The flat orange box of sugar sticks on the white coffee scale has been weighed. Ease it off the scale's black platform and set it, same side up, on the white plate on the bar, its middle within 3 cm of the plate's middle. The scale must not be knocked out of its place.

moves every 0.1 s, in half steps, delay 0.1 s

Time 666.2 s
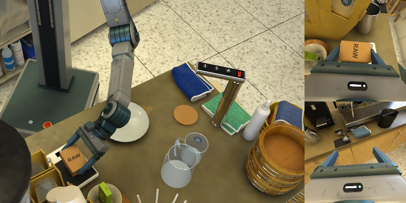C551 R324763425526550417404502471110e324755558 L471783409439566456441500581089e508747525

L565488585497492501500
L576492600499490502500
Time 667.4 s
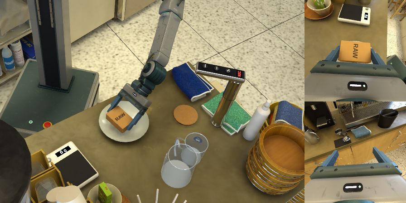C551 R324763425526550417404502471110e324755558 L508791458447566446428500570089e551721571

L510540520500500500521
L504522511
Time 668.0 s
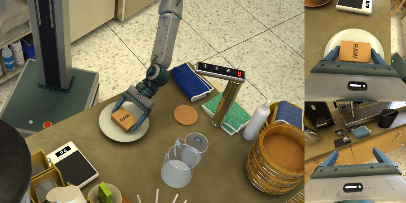C551 R324763425526550417404502471110e324755558 L510798461447566446428500570110e549724573

hold
hold
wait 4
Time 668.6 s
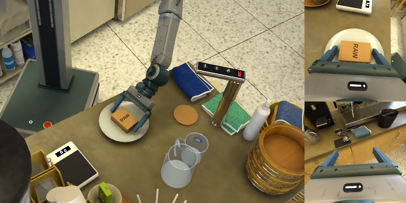C551 R324763425526550417404502471110e324755558 L510798461447566446428500570110e549724573

L499482502
L501464503
L503440504504500497500
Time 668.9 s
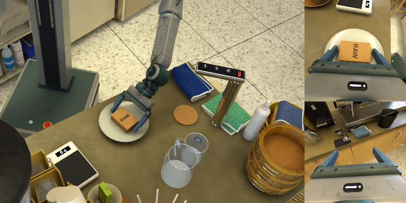C551 R324763425526550417404502471110e324755558 L510797461447566446428500570110e551722573

L505426507505500494500
L505416507509500491500
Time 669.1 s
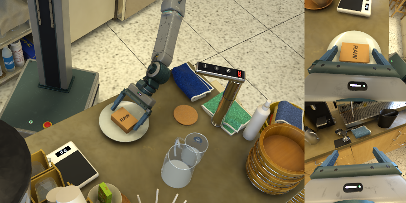C551 R324763425526550417404502471110e324755558 L511792461448567447428500570110e556715571

L504414506509500491500
L500422504509500491500
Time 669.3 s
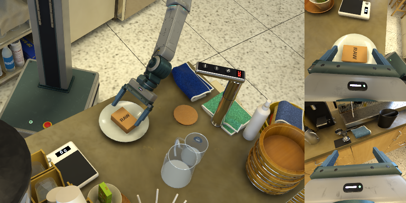C551 R324763425526550417404502471110e324755558 L511785462450570448428500569110e562705569

L498436504
L498460504504502495500
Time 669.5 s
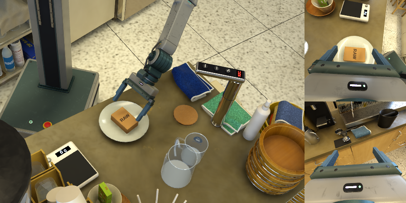C551 R324763425526550417404502471110e324755558 L512778462452572450428500569110e566695565

hold
hold
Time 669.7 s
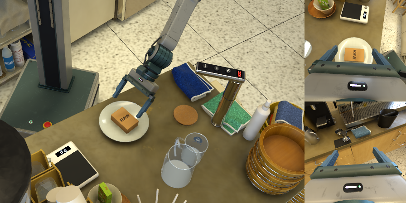C551 R324763425526550417404502471110e324755558 L511775462453573451428500570110e568691562

hold
hold
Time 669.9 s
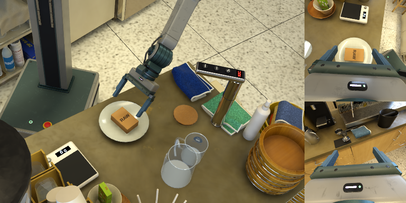C551 R324763425526550417404502471110e324755558 L511775462453574452429500570110e568691562

hold
hold
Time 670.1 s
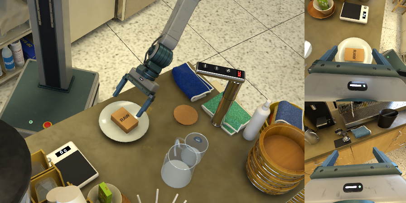C551 R324763425526550417404502471110e324755558 L511775462452574452429500570110e568691562

L498496504
hold
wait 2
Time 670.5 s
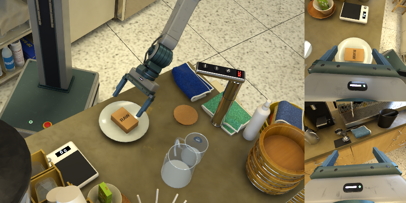C551 R324763425526550417404502471110e324755558 L511775462452574452429500570110e568690562

hold
hold
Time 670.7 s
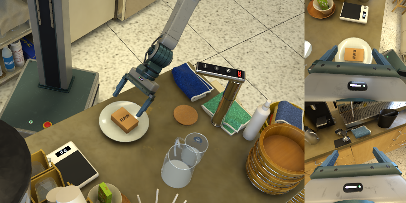C551 R324763425526550417404502471110e324755558 L511775462452574452429500570110e568690562

hold
hold
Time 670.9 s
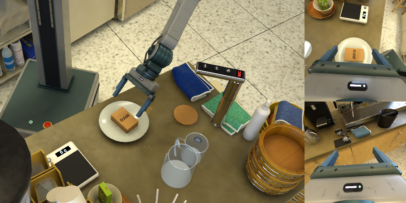C551 R324763425526550417404502471110e324755558 L511775462452574452429500570110e568690562

hold
hold
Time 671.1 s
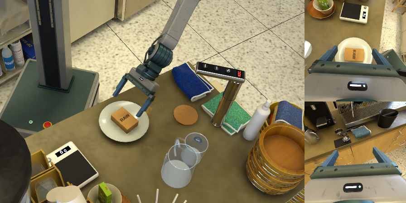C551 R324763425526550417404502471110e324755558 L511775462452574452429500570110e568690562

hold
hold
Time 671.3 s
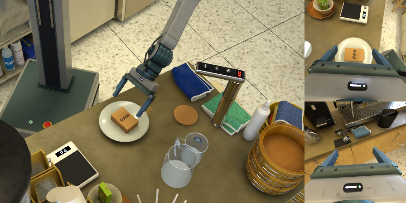C551 R324763425526550417404502471110e324755558 L511775462452574452429500570110e568690562

done
